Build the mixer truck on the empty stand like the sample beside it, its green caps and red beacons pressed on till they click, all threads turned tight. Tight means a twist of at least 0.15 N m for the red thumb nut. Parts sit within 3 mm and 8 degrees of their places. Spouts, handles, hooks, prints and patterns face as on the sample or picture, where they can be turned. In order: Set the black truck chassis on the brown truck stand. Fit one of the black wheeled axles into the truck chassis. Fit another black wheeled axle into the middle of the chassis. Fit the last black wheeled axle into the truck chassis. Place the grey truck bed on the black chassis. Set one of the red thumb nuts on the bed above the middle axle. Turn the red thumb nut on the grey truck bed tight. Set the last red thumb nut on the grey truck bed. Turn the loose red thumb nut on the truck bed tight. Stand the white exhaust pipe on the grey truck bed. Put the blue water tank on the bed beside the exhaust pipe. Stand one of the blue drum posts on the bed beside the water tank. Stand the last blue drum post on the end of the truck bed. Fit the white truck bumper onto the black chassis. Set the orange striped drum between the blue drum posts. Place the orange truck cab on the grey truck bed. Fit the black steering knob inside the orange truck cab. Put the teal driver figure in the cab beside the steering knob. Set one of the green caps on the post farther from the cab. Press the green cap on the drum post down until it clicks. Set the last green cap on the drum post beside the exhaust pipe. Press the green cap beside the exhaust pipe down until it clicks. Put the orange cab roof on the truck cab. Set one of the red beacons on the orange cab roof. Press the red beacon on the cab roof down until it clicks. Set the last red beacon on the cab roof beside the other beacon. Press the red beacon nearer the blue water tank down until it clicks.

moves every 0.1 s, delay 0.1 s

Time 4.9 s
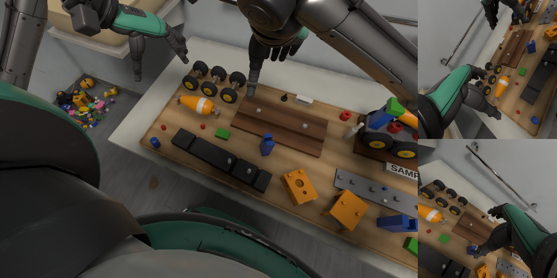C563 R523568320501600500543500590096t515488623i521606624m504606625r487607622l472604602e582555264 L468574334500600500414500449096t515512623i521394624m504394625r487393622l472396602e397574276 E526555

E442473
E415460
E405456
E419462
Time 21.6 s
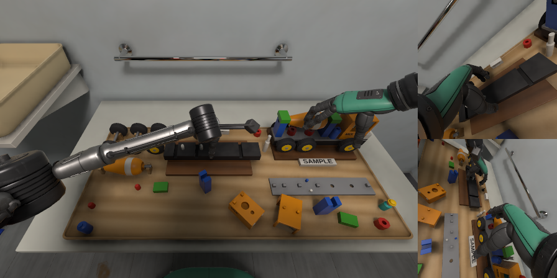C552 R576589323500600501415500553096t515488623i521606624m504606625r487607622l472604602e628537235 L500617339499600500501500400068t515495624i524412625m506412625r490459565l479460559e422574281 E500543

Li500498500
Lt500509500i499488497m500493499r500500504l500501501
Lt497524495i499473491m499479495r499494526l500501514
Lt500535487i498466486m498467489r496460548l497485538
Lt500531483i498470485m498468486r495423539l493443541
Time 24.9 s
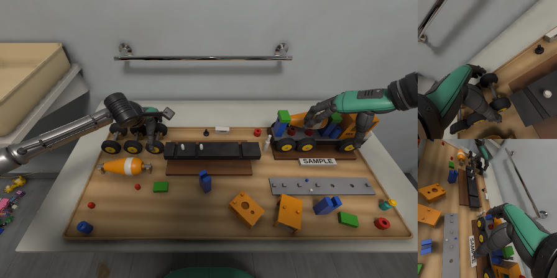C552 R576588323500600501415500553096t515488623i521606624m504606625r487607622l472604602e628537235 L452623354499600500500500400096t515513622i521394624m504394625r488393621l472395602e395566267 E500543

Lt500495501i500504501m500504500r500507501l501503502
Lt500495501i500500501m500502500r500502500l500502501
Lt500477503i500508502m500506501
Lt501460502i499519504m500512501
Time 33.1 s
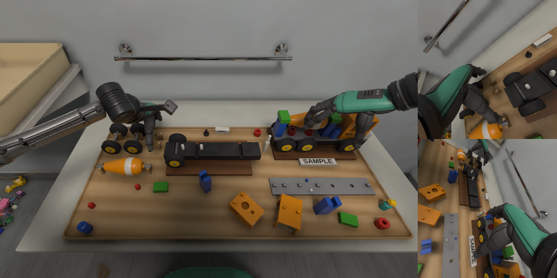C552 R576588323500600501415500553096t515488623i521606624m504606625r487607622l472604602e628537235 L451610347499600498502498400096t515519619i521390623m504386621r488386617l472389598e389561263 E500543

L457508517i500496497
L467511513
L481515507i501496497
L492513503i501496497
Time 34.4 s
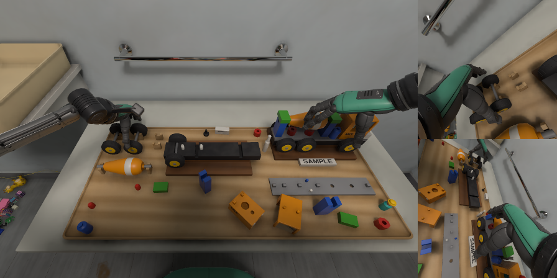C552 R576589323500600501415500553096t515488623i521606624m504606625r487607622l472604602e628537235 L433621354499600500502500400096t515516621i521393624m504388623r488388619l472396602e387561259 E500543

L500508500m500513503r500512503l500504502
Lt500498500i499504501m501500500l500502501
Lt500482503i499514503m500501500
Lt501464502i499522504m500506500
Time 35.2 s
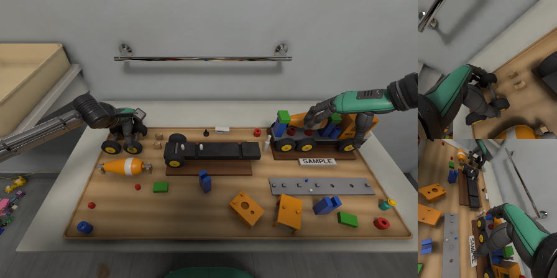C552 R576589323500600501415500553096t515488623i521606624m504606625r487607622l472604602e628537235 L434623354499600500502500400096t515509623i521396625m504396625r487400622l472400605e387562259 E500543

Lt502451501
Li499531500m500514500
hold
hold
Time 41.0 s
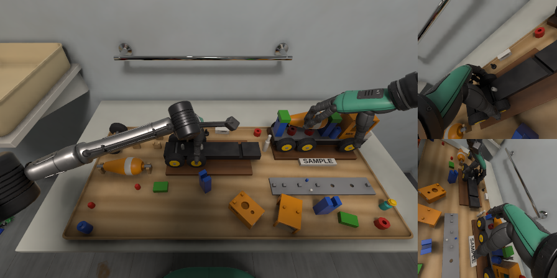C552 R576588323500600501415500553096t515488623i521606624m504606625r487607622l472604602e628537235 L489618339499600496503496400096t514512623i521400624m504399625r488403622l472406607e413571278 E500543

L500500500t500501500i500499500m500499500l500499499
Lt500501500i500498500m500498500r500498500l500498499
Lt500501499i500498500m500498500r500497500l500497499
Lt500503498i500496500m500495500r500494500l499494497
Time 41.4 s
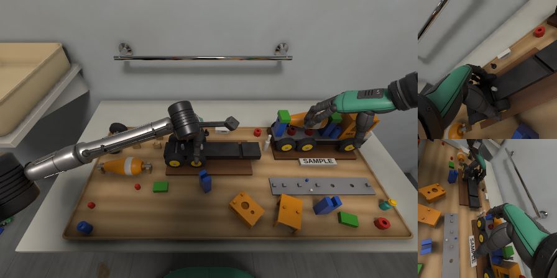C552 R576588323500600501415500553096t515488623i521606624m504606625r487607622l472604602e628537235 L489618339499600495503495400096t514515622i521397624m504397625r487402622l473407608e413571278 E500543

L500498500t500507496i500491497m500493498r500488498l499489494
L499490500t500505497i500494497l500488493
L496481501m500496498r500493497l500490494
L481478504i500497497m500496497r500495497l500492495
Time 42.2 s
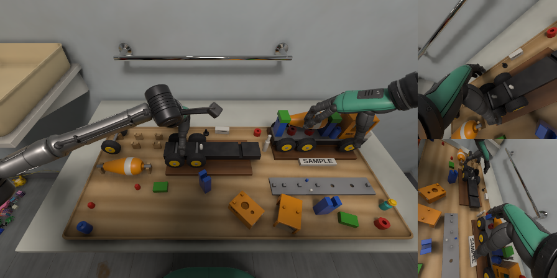C552 R576588323500600501415500553096t515488623i521606624m504606625r487607622l472604602e628537235 L474610342499600496503496400096t515520619i522386619m504386621r487386617l472389597e401565273 E500543

L445500512501501500500e468484476
L445501511
L444501511
L444500512501500500500
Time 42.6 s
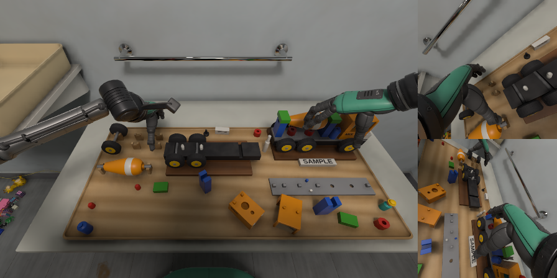C552 R576589323500600501415500553096t515488623i521606624m504606625r487607622l472604602e628537235 L455610346499600497501497400096t515520619i522386619m504386621r487386617l472389597e391561266 E500543

L445501512
L445502511501500500500
L446503511501500500500
L451505510
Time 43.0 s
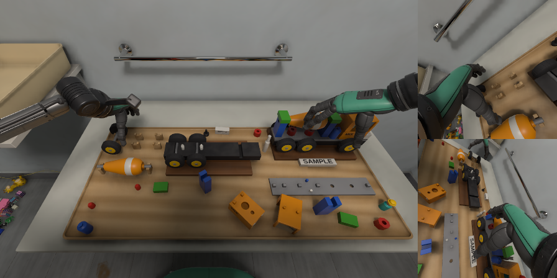C552 R576589323500600501415500553096t515488623i521606624m504606625r487607622l472604602e628537235 L429610351500600498501498400096t515520619i522386619m504386621r487386617l472389597e382555255 E500543

L459510509501500500500
L474514505
L487515503
L497510500
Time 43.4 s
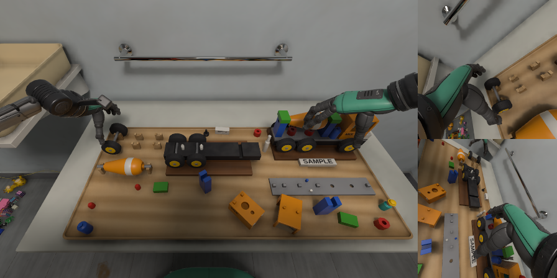C552 R576589323500600501415500553096t515488623i521606624m504606625r487607622l472604602e628537235 L415614354500600499501499400096t515520619i522386619m504386621r487386617l472389597e381554253 E500543

L500504500
hold
hold
L500508500e500499501
L500515500501500500500t500497502i499502502m500503502r500503502l500508505
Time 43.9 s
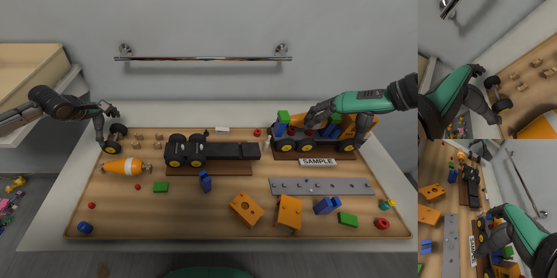C552 R576589323500600501415500553096t515488623i521606624m504606625r487607622l472604602e628537235 L414616354500600500501500400096t515520619i522386619m504386621r487386617l472389597e381555253 E500543

L500517500t500491505i499507505m500508504r500509504l500509506
L500513500t500488506i500512506m500512504r500512504l500509506
L500507499t500488504i500514504m500512502r500512502l500507504
Lt501495501i500503501m500499500r500504501l500502501
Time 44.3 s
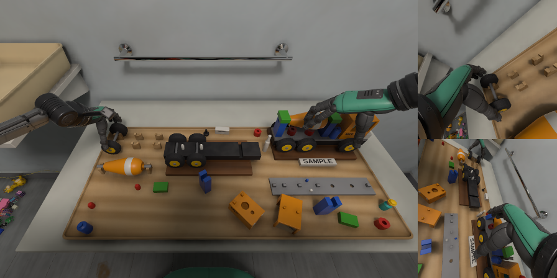C552 R576588323500600501415500553096t515488623i521606624m504606625r487607622l472604602e628537235 L414622354500600500501500400096t515513623i521392623m504394625r487393621l472397603e382556253 E500543

L500501499t501479504i499508502m500502500
Lt501461505i499515504m500506501
Lt501454502i499523504m500512501
Li499525505m500513501
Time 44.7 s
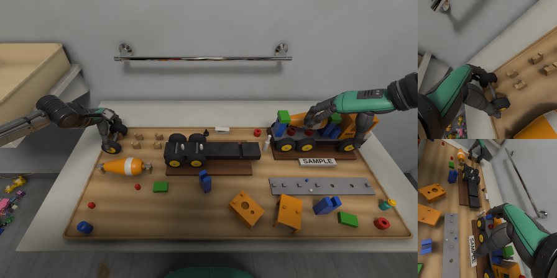C552 R576588323500600501415500553096t515488623i521606624m504606625r487607622l472604602e628537235 L414622354499600500501500400096t515509624i521393624m504394625r487397622l472399604e382556253 E500543

Lt501457501i499530506m500518502r501507501l500502501
hold
hold
hold
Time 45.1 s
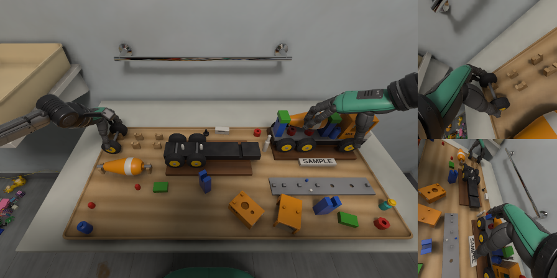C552 R576589323500600501415500553096t515488623i521606624m504606625r487607622l472604602e628537235 L414622354500600501501501400096t515509624i521395624m504396626r487400622l472401605e382556253 E500543

Lt501454501i499526505m500514501
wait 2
L499492499
L500481499
L502463501
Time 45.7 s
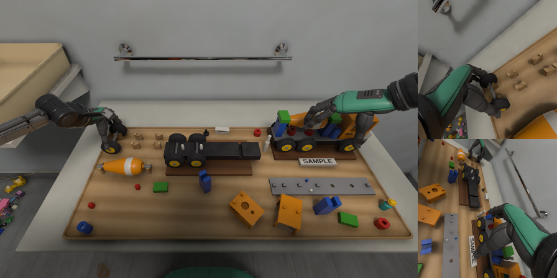C552 R576589323500600500415500553096t515488623i521606624m504606625r487607622l472604602e628537235 L414619354499600501501501400096t515509624i521395624m504396626r487401622l472401605e381555252 E500543

L509454499
L523453497
L537463494
L549476493
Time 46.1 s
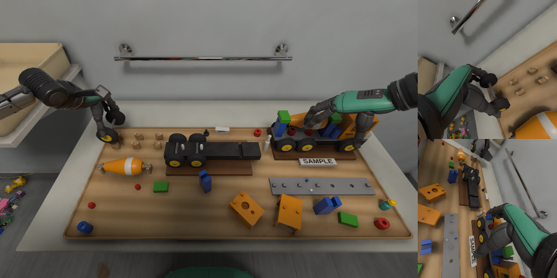C552 R576588323500600501415500553096t515488623i521606624m504606625r487607622l472604602e628537235 L423602353500600501501501400096t515509624i521395624m504396626r487401622l472401605e381552254 E500543

L554488492e513506521
L557496491
L557498491
L557499491
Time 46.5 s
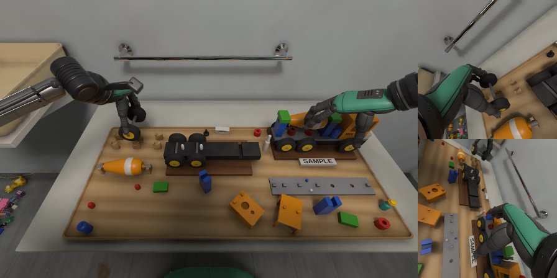C552 R576588323500600500415500553096t515488623i521606624m504606625r487607622l472604602e628537235 L442599350500600500501500400096t515509624i521395624m504396626r487401622l472401605e385554260 E500543

L557499492
L557499491e530511528
L558499491e532509528
L557499491
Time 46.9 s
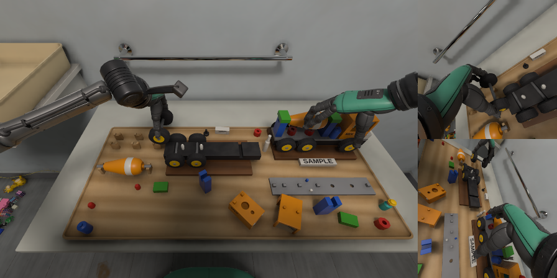C552 R576588323500600501415500553096t515488623i521606624m504606625r487607622l472604602e628537235 L465599347500600500501500400096t515509624i521395624m504396626r487401622l472401605e395560271 E500543

L557500491
L557500491t500454501m501514500r500503500
L557499491
L557499491e545502520
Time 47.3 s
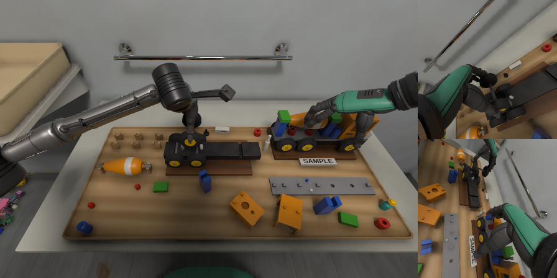C552 R576588323500600501415500553096t515488623i521606624m504606625r487607622l472604602e628537235 L491599343499600500501500400096t514509624i521395624m504396626r487401622l472401605e415564283 E500543

L557499492r501504500
L557501492500501500500
L555504491t502454501r501501500
L548510492r500495500
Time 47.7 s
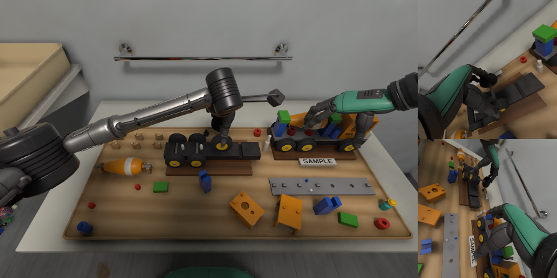C552 R576589323500600501415500553096t515488623i521606624m504606625r487607622l472604602e628537235 L514600340499600500501500400096t514509624i522395624m505395626r487403622l472401605e435565289 E500543

L538516494
L522520496r501500500e519504499
L509518498t503454502r501506501
L501511500
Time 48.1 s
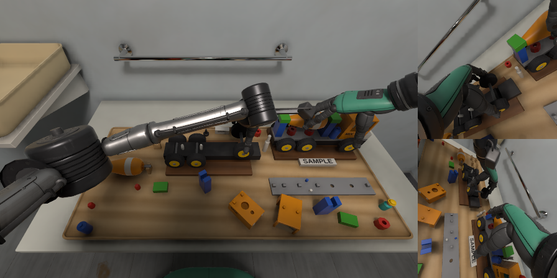C552 R576589323500600501415500553096t515488623i521606624m504606625r487607622l472604602e628537235 L525607339499600500501500400096t514509624i522395624m505395626r487400622l472401605e444567289 E500543

hold
hold
hold
L499501500
L499504500500499500500
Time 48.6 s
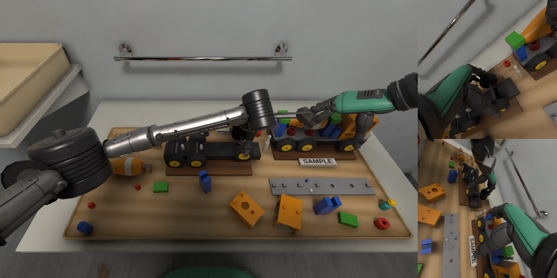C552 R576589323500600501415500553096t515488623i521606624m504606625r487607622l472604602e628537235 L525608339499600500500500400096t514510624i522396625m505396626r487402622l472401605e444567289 E500543

L499505500500498500500
L500506500
L500505500
L500506500
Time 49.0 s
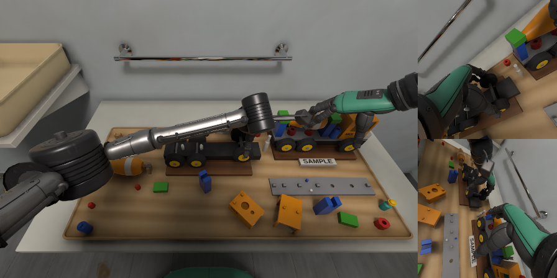C552 R576589323500600501415500553096t515488623i521606624m504606625r487607622l472604602e628537235 L525611339499600500502500400096t514510624i522396625m505396626r487402622l472401605e444568289 E500543

L499505500
L499506500
L500505500
L500506500
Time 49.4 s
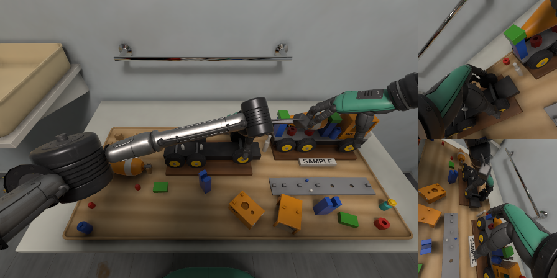C552 R576589323500600501415500553096t515488623i521606624m504606625r487607622l472604602e628537235 L525613339499600500502500400096t514510624i522396625m505396626r487402622l472401605e444569288 E500543

L501506499t503454502i497525505
L500506499
L500505499
L499505500
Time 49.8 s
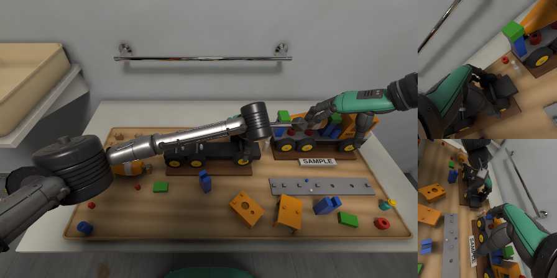C552 R576589323500600501415500553096t515488623i521606624m504606625r487607622l472604602e628537235 L525616339499600500502500400096t515510624i521396625m504396625r487402622l472401605e444570287 E500543

L500506500
L500506500
L500505500
L500505500
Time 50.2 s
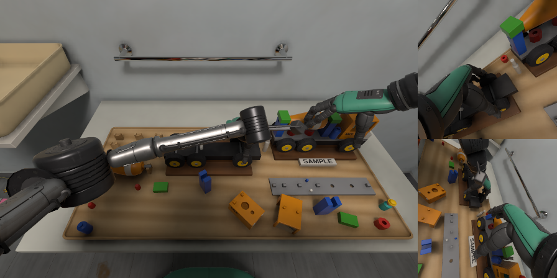C552 R576589323500600501415500553096t515488623i521606624m504606625r487607622l472604602e628537235 L525618339499600500502500400096t515510624i521396625m504396625r487402622l472401605e445571287 E500543

hold
hold
L500500500
hold
Lt500454502
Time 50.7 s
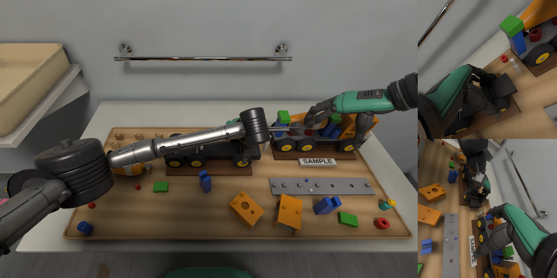C552 R576589323500600501415500553096t515488623i521606624m504606625r487607622l472604602e628537235 L525619339499600500502500400096t516510624i521396625m504396625r487402622l472401605e445571287 E500543

hold
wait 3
Ri501500500r500494501l500499500
Ri502500500m501500500r500467498l502482507
Rm502500500r502438474l505451500
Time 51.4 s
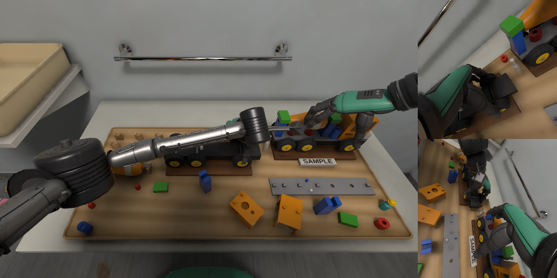C552 R576589323500600501415500553096t515488623i522605624m504606625r488603622l472603603e628537235 L525619339499600500502500400096t515510624i521396625m504396625r487402622l472401605e445571287 E500543

Ri502500500r502444453l507437475
Rr503468451l505455452
Rr502493471l503483461
Rr500499490l500501481
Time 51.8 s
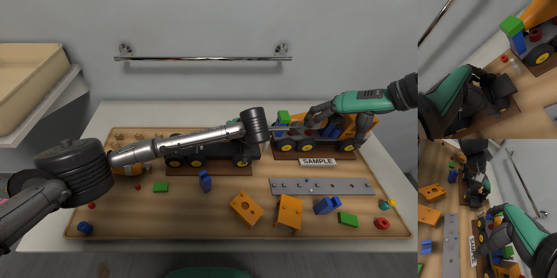C552 R576589323500600501415500553096t515488623i524605624m506606625r490540574l479537571e628537235 L525619339499600500502500400096t515510624i521396625m504396625r487402622l472401605e445571287 E500543

Rl501500497
R501503498500502500500t500505501i500492501m500495500r500500496l501500496 Lt499475504i499513504m500507501r501501500
R504509495500507500500t500510501i500486501m500489500 Lt500498500i500501500m500501500r500501500
R507516492500515500500t500511501i500486501m500488500r500501497 Lt500501500i500499500m500499500r500499500l500499499
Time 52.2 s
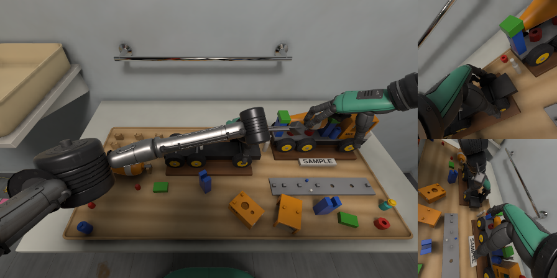C552 R576589322500600501416500555096t515490624i524600625m506604625r490540568l479538561e629536234 L525619339499600500502500400096t515510624i521395624m504396626r487402622l472401605e445571287 E500543

R509522489500523500500t500513500i500489500m500488500 L500499499t500501500i500499500m500499500r500498500l500498499
R510526487500528500500t500505500i500496500m500494500 Lt501501500i500498500m500498500r500497500l500497498
R510527486500531500500t500506500i500497500m500495500 Lt501501500i500498499m500497499r500497500l500496498
R510526486500532500500t500505500m500498500 L500495500t501505497i500496497m500495497r500490498l500493496
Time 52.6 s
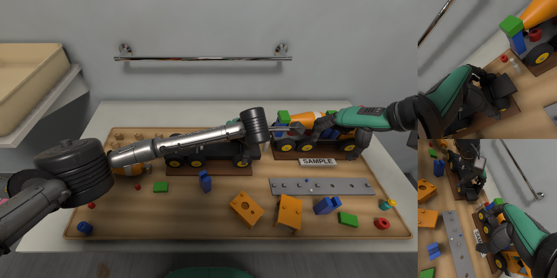C552 R580599318501600500439500579071t515503624i524588626m506591625r490540566l479539560e629529226 L525619339499600500502500400096t515513623i521393624m504394625r487399622l472399604e445571287 E500543

R509526487500532501500t501520499i499492500m500492499r500500498l500501498 L499486500t500504498i500496498m500496498r501490497
R508526487500530501500t500502500i500501500m500499500r500500501l500501500 L490478499500502500500t500504498i500497498m500497498r501491497l500494496
R508525488500528500500i500501500m501499500r500500501 L473474497500506500500t500504498i500497498m500497498r501495497l500496497
R507523490500523500500r500500501l500500501 L457475495500510500500i500499499l500498498
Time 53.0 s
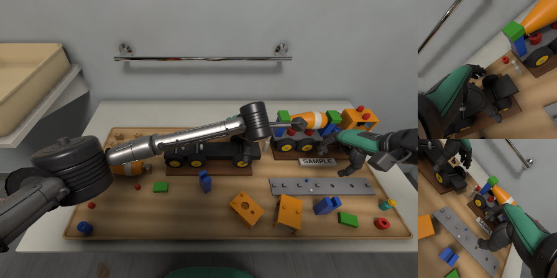C552 R583609313500600500478500597057t516513624i523585626m506586625r490540566l479540559e629526223 L522613338499600500500500400096t515517621i521389621m504389623r487389619l471391599e439570287 E500543

R504519493501516500500 L448480494500513500500e440491492
R503514496501510500500 L444485493500515500500t500500499e436489486
R502507498 L443488492499516500500t500499500e435487480
L443489492499517500500e438485474
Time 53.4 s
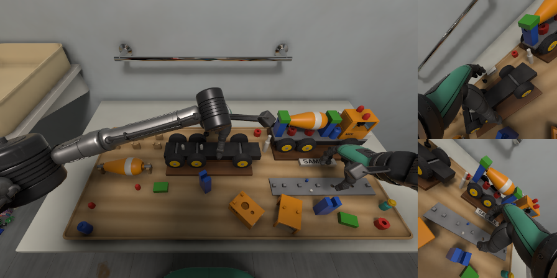C552 R585616311499600501499499600064t515507624i524586626m507587625r490540566l479539560e629528224 L502605336500600501482501402096t515520619i521388620m504387621r488387618l471390598e414566282 E500543

L443489492499518501500
L443488492500519500500
L443489492499519500500
L443489493499519500500
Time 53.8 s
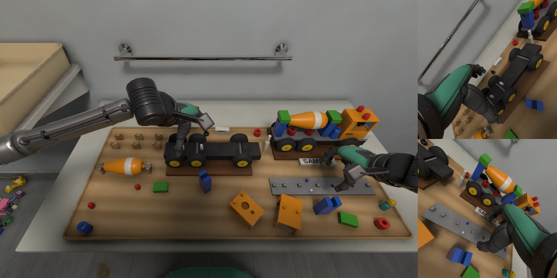C552 R585617311500600501499499600064t515507624i524586626m507587625r490540566l479539560e629528224 L479600332499600500458500409096t515519620i521388620m504387621r488387618l471390598e392558268 E500543

L444489493499518500500
L444489493500518500500
L444489492500518500500
L443489492499517500500
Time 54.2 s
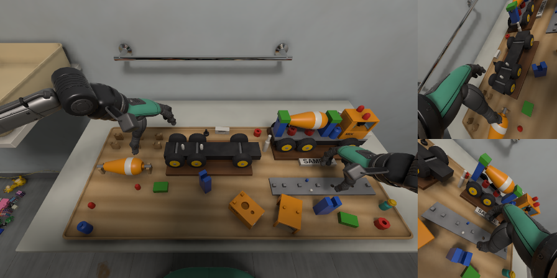C552 R585616311500600501499499600064t515507624i524586626m507587625r490540566l479539560e629528224 L459596329499600500439500421096t515519620i521388620m504387621r488387618l471390598e381550255 E500543

L443489493499516500500
L446489494499514500500
L451491494499512501500
L459492494499510501500
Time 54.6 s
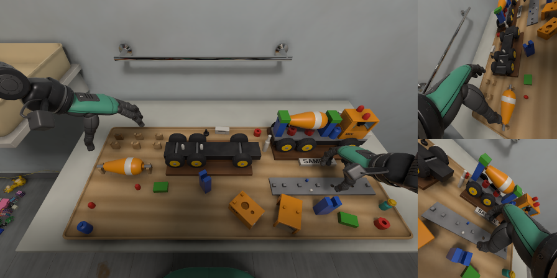C552 R585616311500600501499499600064t515507624i524586626m507587625r490540566l479539560e629528224 L437591326499600501423500436096t515519620i521388620m504387621r488387618l471390598e374541241 E500543

L469494496500507500500
L481496497500504500500
L492499499
hold
